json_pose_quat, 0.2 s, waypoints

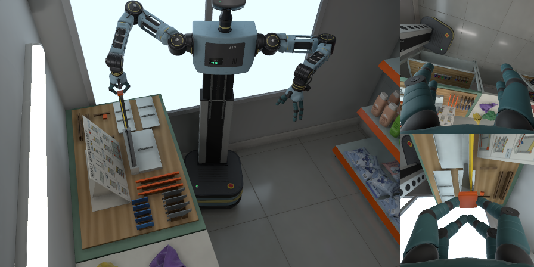R 176 -541 369, -22 -7 -97, 25 -97 1, 25, tips 18 -19 131, 19 22 131, -19 5 130, -19 -5 130. L 357 312 383, 7 -12 -99, 87 49 0, 112, tips 19 66 131, 19 -66 131, -19 -66 131, -19 66 131. Base. Camera 1660 -190 1611, -68 4 -73, 3 100 2
{"right": {"position": [0.176, -0.541, 0.369], "rotation": [0.020, 0.985, 0.124, -0.116], "gripper": 0.025, "thumb": [0.018, -0.019, 0.131], "index": [0.019, 0.022, 0.131], "middle": [-0.019, 0.005, 0.130], "ring": [-0.019, -0.005, 0.130]}, "left": {"position": [0.357, 0.312, 0.383], "rotation": [0.060, 0.504, 0.861, -0.034], "gripper": 0.112, "thumb": [0.019, 0.066, 0.131], "index": [0.019, -0.066, 0.131], "middle": [-0.019, -0.066, 0.131], "ring": [-0.019, 0.066, 0.131]}, "base": [0.000, 0.000, 0.000]}

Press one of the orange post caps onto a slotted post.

{"right": {"position": [0.175, -0.540, 0.363], "gripper": 0.010, "thumb": [0.018, -0.006, 0.126], "index": [0.018, 0.000, 0.122], "middle": [-0.019, -0.012, 0.120], "ring": [-0.019, 0.012, 0.120]}, "left": {"middle": [-0.019, -0.066, 0.132]}}
